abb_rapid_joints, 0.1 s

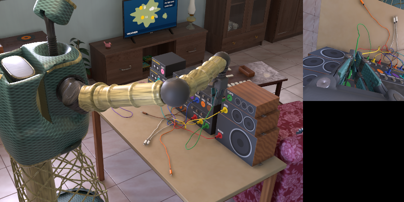R joints 135 61 44 99 109 83 -150, 717 -470 328, -1 0 -100, 2 100 0, 5. Torso joints 650. Base. Camera -526 -1670 1350, 49 70 -52, 83 -56 1
MoveAbsJ [135.0,61.0,43.9,99.1,109.2,82.9,-150.5], vmax, fine, tool0;
g_MoveTo 5.4;
Set_torso [649.9];
Set_base [0.0,0.0,0.0];

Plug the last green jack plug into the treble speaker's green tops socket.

g_MoveTo 0.1;
Set_base [-0.1,0.0,0.0];
